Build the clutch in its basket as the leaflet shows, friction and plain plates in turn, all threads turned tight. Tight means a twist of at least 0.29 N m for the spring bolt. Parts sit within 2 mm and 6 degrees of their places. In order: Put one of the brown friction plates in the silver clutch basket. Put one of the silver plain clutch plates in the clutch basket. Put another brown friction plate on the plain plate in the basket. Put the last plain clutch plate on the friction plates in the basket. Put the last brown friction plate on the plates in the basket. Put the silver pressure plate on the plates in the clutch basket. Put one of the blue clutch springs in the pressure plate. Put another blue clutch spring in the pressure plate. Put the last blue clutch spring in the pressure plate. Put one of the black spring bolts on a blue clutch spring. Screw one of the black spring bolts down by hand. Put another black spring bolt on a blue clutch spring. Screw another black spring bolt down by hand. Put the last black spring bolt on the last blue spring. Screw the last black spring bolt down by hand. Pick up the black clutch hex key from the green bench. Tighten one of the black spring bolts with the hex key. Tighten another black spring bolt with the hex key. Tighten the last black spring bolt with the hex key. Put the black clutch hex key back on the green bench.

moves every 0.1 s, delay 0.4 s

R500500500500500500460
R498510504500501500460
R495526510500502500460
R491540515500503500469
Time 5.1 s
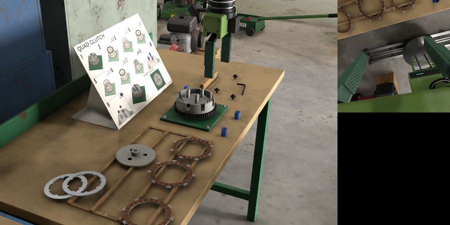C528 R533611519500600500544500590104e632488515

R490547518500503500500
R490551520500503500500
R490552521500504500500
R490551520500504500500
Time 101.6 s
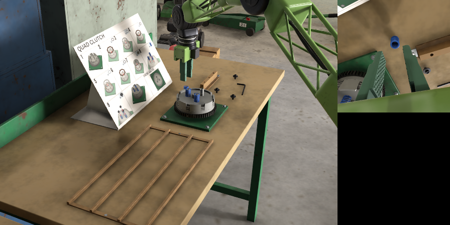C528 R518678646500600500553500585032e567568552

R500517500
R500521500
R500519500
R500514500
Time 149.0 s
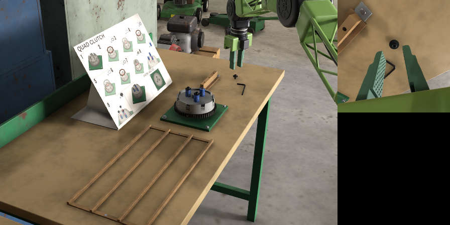C528 R569679679500600500578500563031e597583572

R500514500
R500510500
R500505500
hold
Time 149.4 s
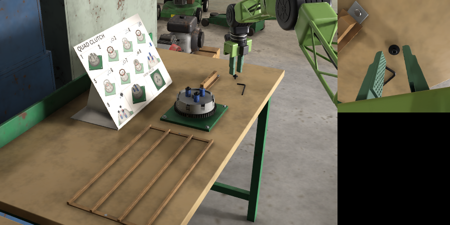C528 R570687679500600500578500563031e597586573

R500500500500500500469
hold
hold
hold
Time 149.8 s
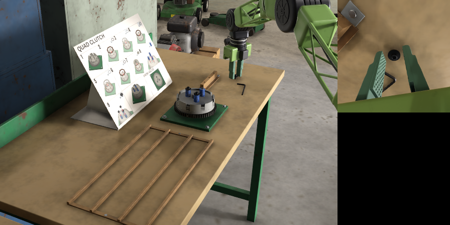C528 R570690679500600500578500563031e597588574

hold
hold
hold
hold
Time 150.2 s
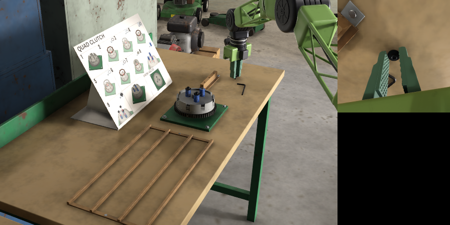C528 R570690679500600500578500563019e597588574

R500486500500497500500
R498472497500492500500
R492465484500485500500
R484470470500479500500
R479476459500476500500
R477481455500476499500
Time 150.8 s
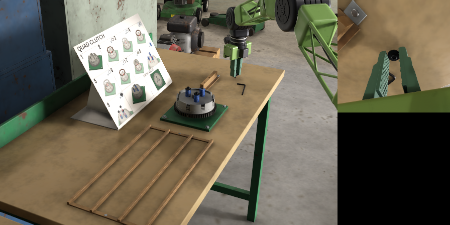C528 R569686679500600500576500565019e597587573

R475485453499476499500
R475485452499476500500
R476485453499476500500
R476485453499476500500
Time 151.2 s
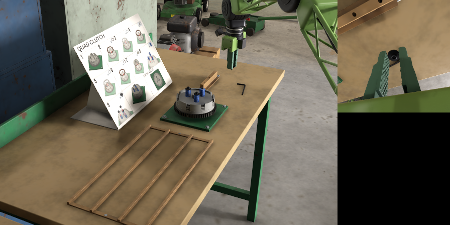C528 R561674663500600501549499587019e592566561

R474486452499475500500
R475486452500475500500
R475489452500476500500
R475493452499476500500
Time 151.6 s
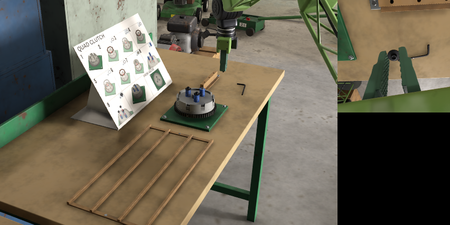C528 R550667643500600500515500599019e587550548

R476498454499477500500
R478502458499479500500
R483503467500484500500
R487502477500489500500
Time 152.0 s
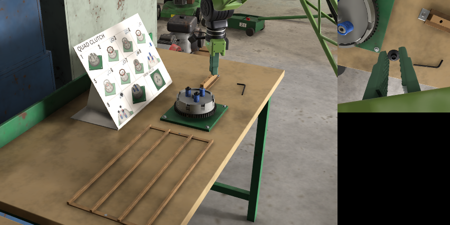C528 R540663625500600501482499598019e583540537

R493501488500494500500
hold
hold
hold
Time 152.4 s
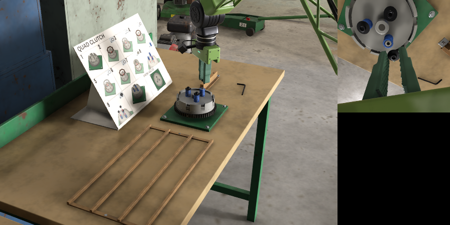C528 R531664608500600501455500589019e577532526

R500505500
R501509500
R500510501
R500507501
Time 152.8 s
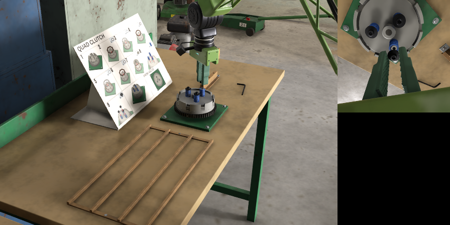C528 R531664607500600500453500588019e576532526

R500507500
R500506500
R500504500
hold
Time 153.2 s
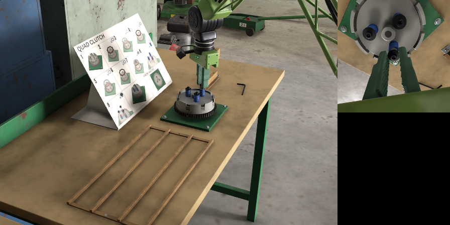C528 R531667607500600500453500588019e576533527

hold
R500501500500517500500
R500501500500534500500
R500500500500541500500
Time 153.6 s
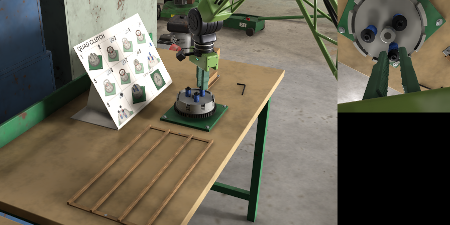C528 R531669607500600500453500588019e575534528

R500500500500541500500
R500500500500540500510
R500500500500528500505
hold
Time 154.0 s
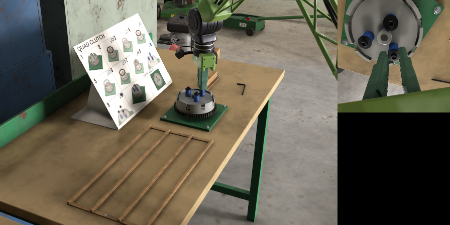C528 R531669607500600500491500600019e575534528

R495499499500498500500
R489499498500491500500
R499500497500488500500
R516501495500488501500
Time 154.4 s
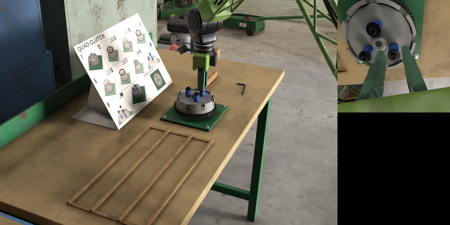C528 R531669607500600500530500595024e575534528

R520501499500488501500
R510500505499488500500
R491500506499488499500
R479500503500488500500
